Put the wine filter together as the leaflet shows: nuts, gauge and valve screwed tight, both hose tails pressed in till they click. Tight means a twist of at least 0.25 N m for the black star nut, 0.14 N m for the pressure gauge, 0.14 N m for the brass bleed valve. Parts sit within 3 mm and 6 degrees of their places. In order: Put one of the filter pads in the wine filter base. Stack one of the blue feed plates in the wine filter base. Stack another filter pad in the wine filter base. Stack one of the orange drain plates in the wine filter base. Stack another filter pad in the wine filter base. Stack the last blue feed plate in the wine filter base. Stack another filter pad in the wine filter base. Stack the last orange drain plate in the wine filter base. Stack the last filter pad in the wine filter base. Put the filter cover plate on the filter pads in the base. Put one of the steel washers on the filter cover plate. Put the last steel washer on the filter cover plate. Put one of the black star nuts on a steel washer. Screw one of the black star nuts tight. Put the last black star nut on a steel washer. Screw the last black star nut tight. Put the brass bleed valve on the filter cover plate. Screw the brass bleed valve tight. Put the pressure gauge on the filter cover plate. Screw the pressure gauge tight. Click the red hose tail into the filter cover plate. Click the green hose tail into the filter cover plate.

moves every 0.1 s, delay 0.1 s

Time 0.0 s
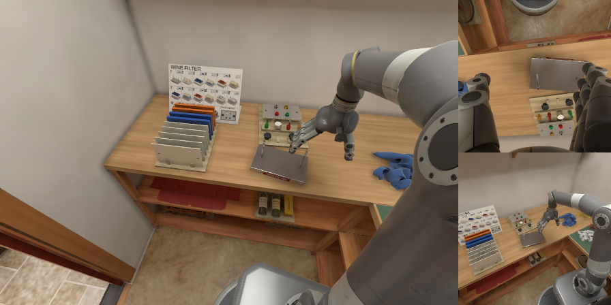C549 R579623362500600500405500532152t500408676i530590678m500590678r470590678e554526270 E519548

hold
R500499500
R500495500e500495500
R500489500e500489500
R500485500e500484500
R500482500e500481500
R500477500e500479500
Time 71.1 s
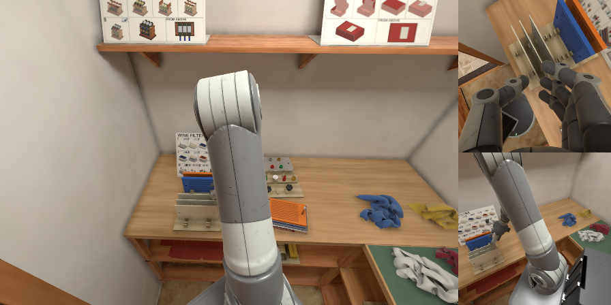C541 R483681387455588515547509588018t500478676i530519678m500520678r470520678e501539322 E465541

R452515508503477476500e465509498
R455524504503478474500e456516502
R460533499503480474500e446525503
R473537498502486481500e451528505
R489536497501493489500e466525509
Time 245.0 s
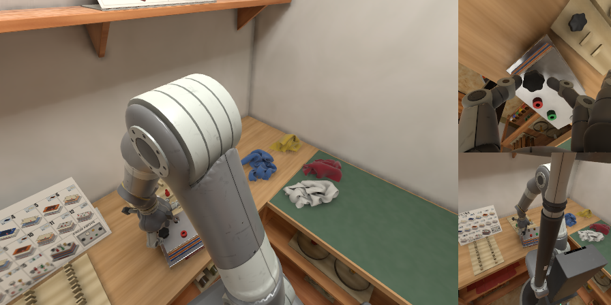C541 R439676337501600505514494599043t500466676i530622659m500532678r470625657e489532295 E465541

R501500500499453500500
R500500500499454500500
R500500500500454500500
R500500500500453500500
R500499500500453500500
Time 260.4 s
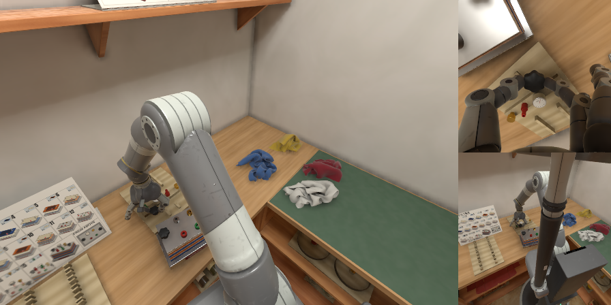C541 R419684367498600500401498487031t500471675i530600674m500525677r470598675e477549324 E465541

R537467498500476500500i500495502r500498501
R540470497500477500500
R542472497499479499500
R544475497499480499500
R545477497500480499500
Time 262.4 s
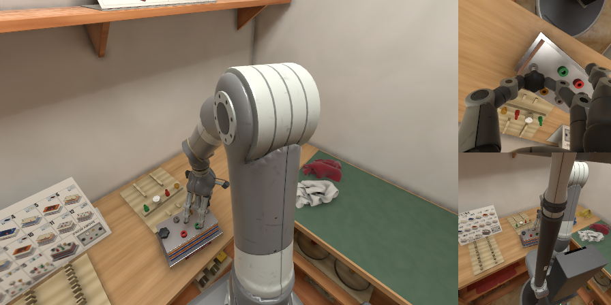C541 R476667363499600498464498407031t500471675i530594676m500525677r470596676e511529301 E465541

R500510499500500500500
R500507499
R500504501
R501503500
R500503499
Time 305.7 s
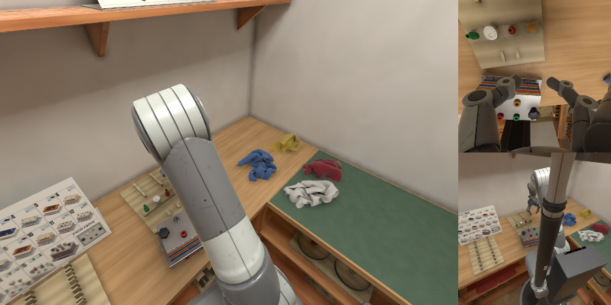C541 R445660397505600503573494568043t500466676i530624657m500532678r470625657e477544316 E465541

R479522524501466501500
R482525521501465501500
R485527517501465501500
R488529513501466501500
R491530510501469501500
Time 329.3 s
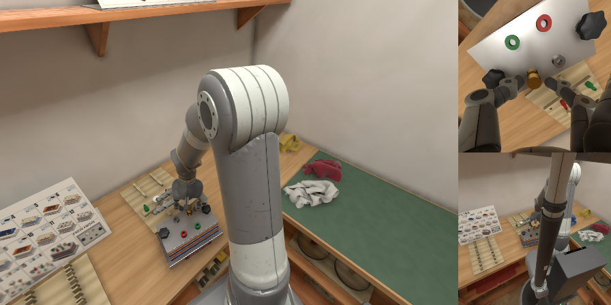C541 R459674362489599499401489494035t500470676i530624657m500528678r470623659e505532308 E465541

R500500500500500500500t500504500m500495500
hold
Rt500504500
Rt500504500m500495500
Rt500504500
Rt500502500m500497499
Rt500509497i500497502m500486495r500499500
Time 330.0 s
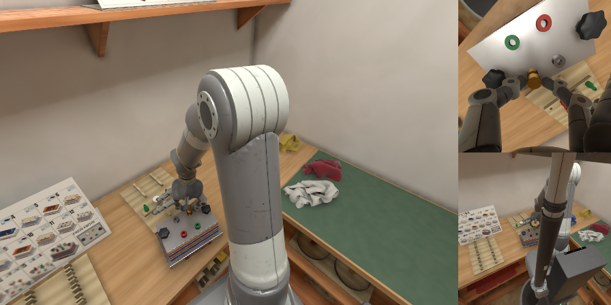C541 R459674361489599499401489494024t500475676i530624657m500522678r470622660e504532308 E465541

Rt500516494i500493506m500476489r500496503
R500500500500511500500t500518493i500493506m500473488r500493505
R500500500500529500500t500519493i500492506m500472488r500494504
R500499500500540500500i500492506m500472488r500496503
R500499500500542500500t500519493i500492506
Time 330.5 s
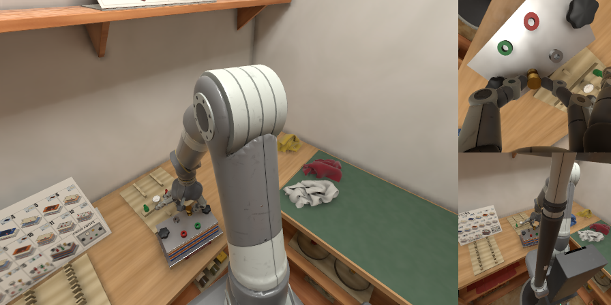C541 R459674362489599502403489523020t500476675i530615665m500520677r470608670e503532306 E465541

R500500500500541500500i500492505r500501499
R500500500501540500500t500518493i500492505m500473488
R500499500501540500500
R500499500500539500500i500493504m500474489
R500500500500540500500
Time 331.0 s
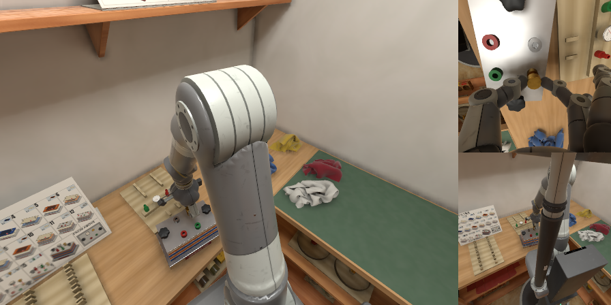C541 R459674362493599509442489581020t500476675i530605672m500520677r470604673e499531301 E465541

R500500500500541500500
R500500500500541500500
R500500500500542500500i500498501
R500499500500544500500
R500499501500546500500
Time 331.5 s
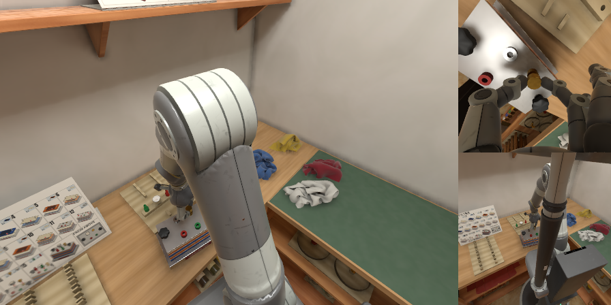C541 R459674361502599511517489598020t500476675i530600675m500520677r470603673e494531299 E465541

R500500501500548500500e489504502
R500500501501551500500
R500499501500553499500
R500500501500553499500
R500500501500553500500
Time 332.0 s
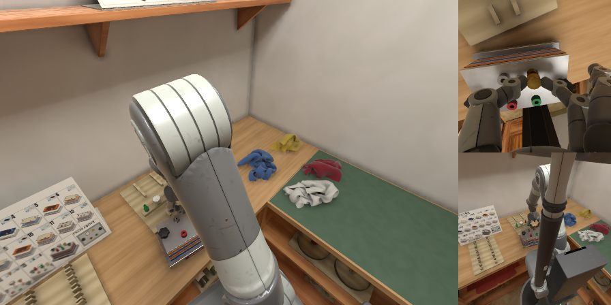C541 R459674362511599503594489533020t500476675i530598675m500520677r470603673e486534300 E465541

R501500501500553500500t500517494i500499500m500475490r500505497
R501500501500553500500
R501500500500553500500i500498500
R501500500500553500500i500497501m500476490
R501500500500553500500t500516494
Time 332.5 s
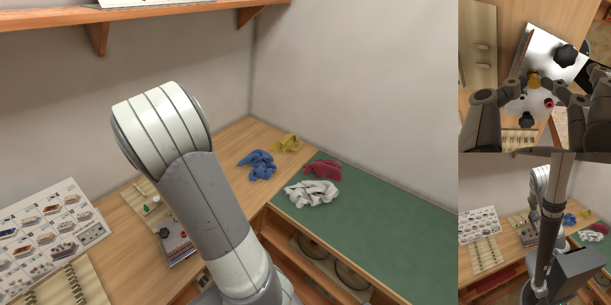C541 R459674361508599493576489436020t500476675i530596676m500520678r470608671e480536301 E465541

R501500500500552500500m500477490
R501500500500536500500
R501500500500514500500
hold
hold
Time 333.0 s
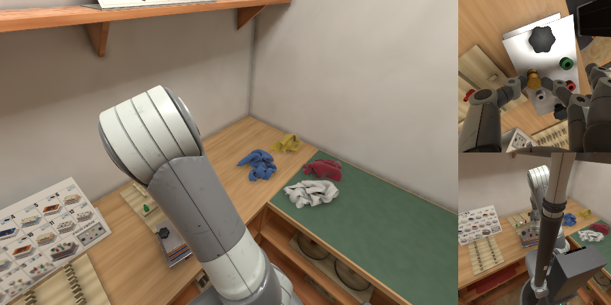C541 R459674362502599489523489403021t500476675i530595676m500520677r470608670e476538300 E465541

Rt500510496m500485494
Rt500502499m500496499
Rt500499500m500501500
Rt500498500m500502500
R500500500t500497500m500503500
Rt500496500i500504498m500505500r500502499
Rt500495500i500516492m500505500r500508494
Rt500498500i500517491r500511492
R500500500500493500500i500516490r500508494e503499503
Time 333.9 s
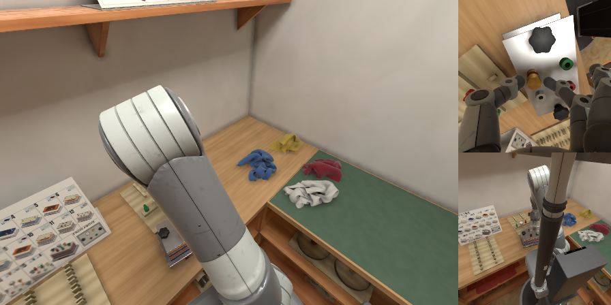C541 R459674361503599489523489403033t500470676i530605672m500527678r470610669e476538300 E465541

R500500500500473500500i500513490
R500499500500454500500i500512490r500505496
R500499500500447500500i500509493
R500500500500446500500r500505496
R500500499500446500500i500502498r500505495
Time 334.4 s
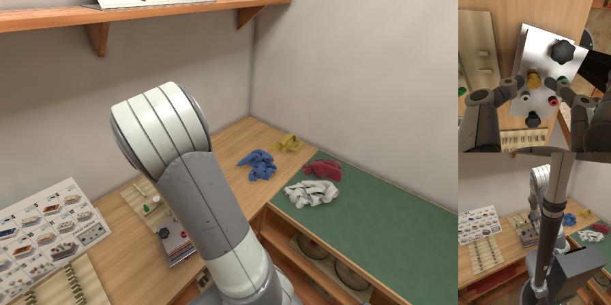C541 R459674362509599493581489442034t500470676i530624658m500528678r470619662e479537301 E465541

R499500500500447500500r500505495
R500500500501447500500i500501499
R500500499500447500500i500503497r500503497
R500499499500447500500i500503497
R501500499500447500500i500504496r500503497
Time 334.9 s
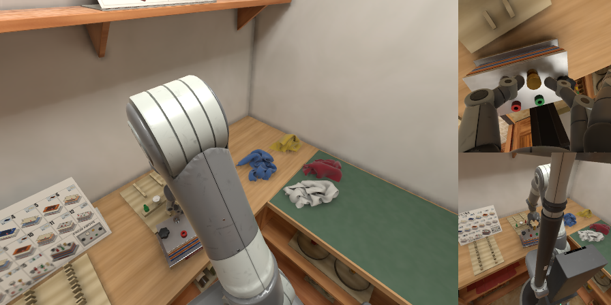C541 R459674362510599505590489541034t500470676i530622660m500528678r470618662e485534300 E465541

R501500500500449500500r500503497
R501500500500451500500r500503497
R500500500500454500500
R500499500500457500500r500505496
R501500500500459500500r500506495
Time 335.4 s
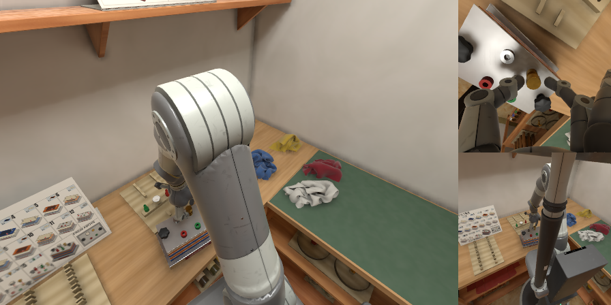C541 R459675362502599511518488598034t500470676i530621660m500528678r470615665e493532300 E465541

R501500500500460500500
R500500500499460500500r500505496
R501500500499460500500r500505496
R501500500500460501500r500505496
R501500500500461501500r500503497
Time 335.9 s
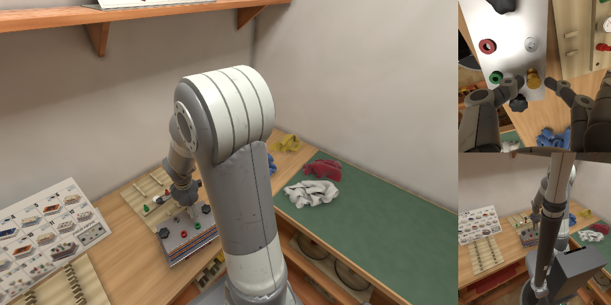C541 R459674362494599509444489582034t500470676i530621660m500528678r470622660e499531301 E465541

R500500500500461500500
R500500501500460500500
R500500501499468500500r500501499
R501500500499484500500
hold
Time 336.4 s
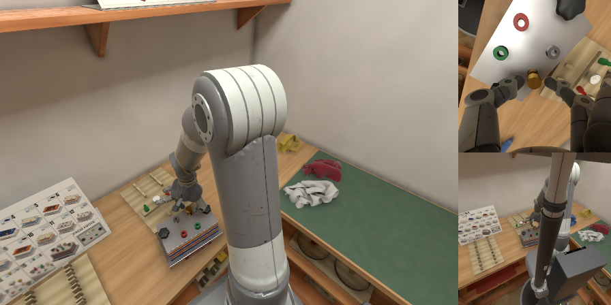C541 R459674362489599503405489529034t500470676i530621660m500528678r470624657e503531305 E465541

hold
hold
Rt500507500i500503497m500493500
Rt500501500m500498500
Rt500507498i500501499m500489497r500497503
Rt500504500i500504496m500495500r500501500
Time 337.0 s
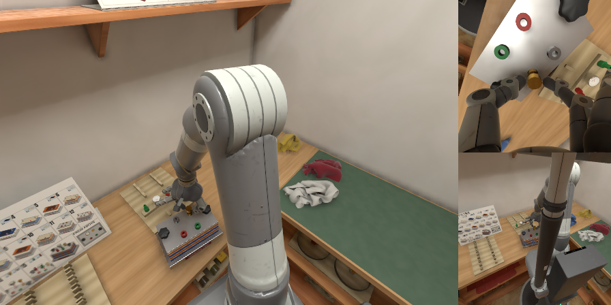C541 R459675361489599503405489528028t500473676i530621661m500524678r470624657e503531306 E465541

Rm500501501
Rt500502500i500504496m500496499
Rt500509496i500501499m500483493r500497503
Rt500516493i500497502m500472487r500493506
R500500500500508500500t500517493i500494504m500472487r500490508
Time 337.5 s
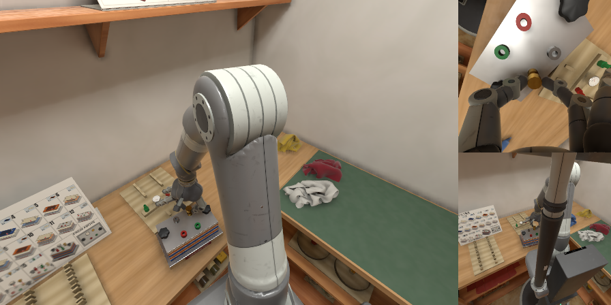C541 R459674361489599503405489528022t500476675i530619662m500521677r470624658e503531306 E465541

R500499500500525500500t500518494i500494504m500472488r500492507
R500499500500537500500t500517494i500497502r500492506
R499499500501540500500r500493505
R500499500501540500500i500502499
R500499500500540500500
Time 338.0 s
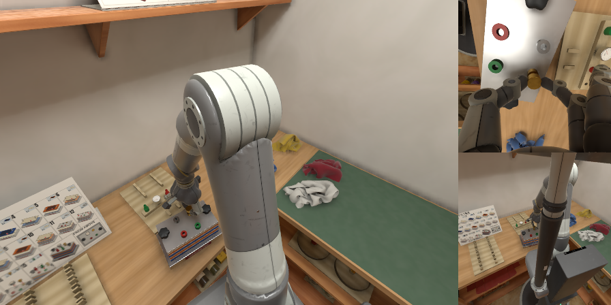C541 R459675362492599508429489570020t500476675i530606672m500520677r470609669e501531303 E465541

R500500500500541500500
R500500500500541500500
R500499500500541500500
R500499501500542500500
R500500501501544500500
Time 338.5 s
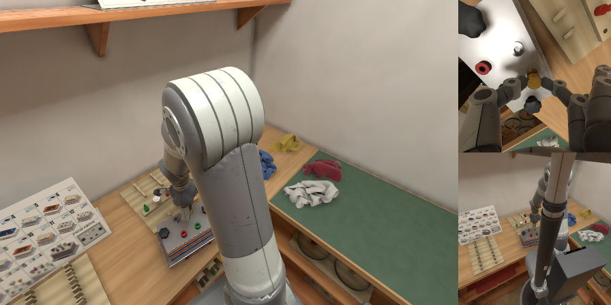C541 R459675361500599511500489599020t500476675i530608670m500520677r470605672e495531300 E465541

R500500501501546500500
R500500501500548500500
R500500501500550500500
R500500501500550499500
R500500501500550499500
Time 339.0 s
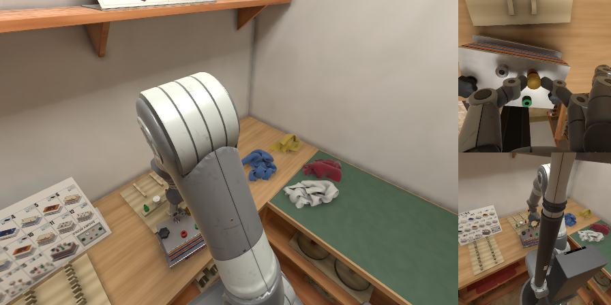C541 R459675361508599507579489561020t500476675i530608670m500519677r470605672e488533300 E465541

R500500501500551500500
R500500501500551500500e492504503
R501500501500547500500
R501500501500540500500
R501500501500535499500
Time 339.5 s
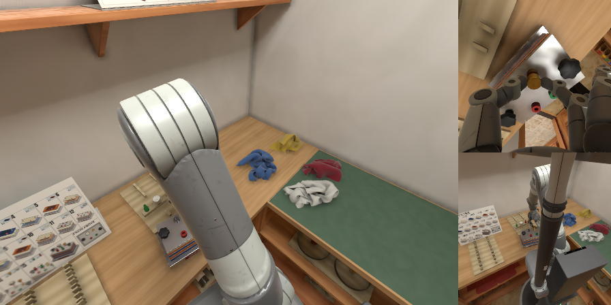C541 R459674361510599496595489470020t500476675i530608670m500520677r470605672e482536301 E465541

R501500501500533499500
R501500501500533500500
R501500500500534500500
R501500500500527500500
R501500500500513500500
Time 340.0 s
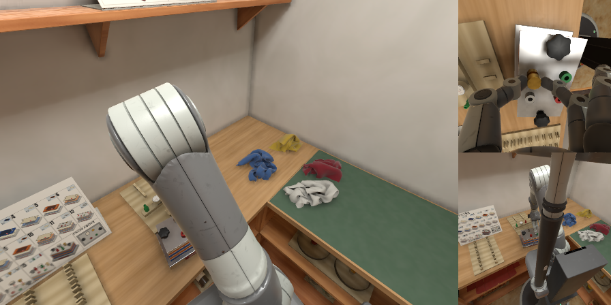C541 R459675362506599491556489418020t500476675i530608670m500520677r470605672e478537301 E465541

R501500501500504500500
hold
hold
R501500500500509500500
R501500500500516500500
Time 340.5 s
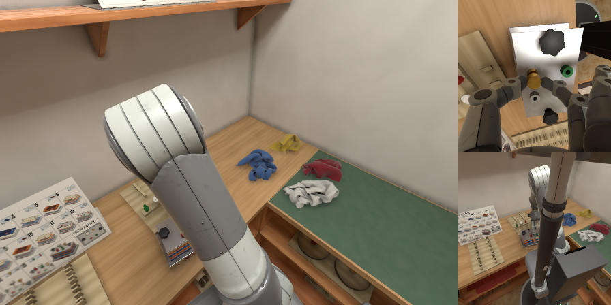C541 R459675362505599490546489412020t500476675i530608670m500520677r470605672e478537301 E465541

R501500500500511500500
R500500500500504500500
hold
hold
hold
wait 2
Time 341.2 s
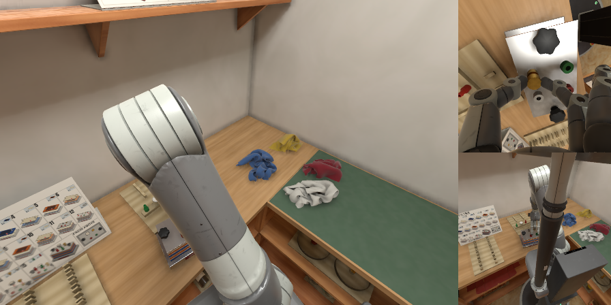C541 R459675361504599490532489406020t500476675i530608670m500520677r470605672e477537300 E465541

R499500499
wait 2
Rt500509497m500485495r500501499
Rt500501500m500499500r500501500
Rt500498500m500501500r500501500
Rt500497500m500502500
Rt500496500m500503500
Rm500503500
hold
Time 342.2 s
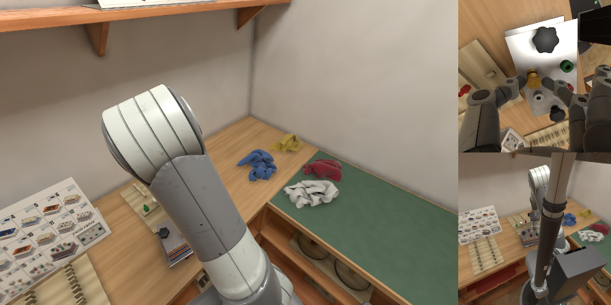C541 R458675361503599490532489406028t500472675i530608670m500523678r470605672e477537300 E465541

Ri500508494m500503500r500509494
Rt500499500i500511492m500503500r500510493
Ri500508494m500503500r500515488
hold
Ri500505496r500508494
Ri500505496
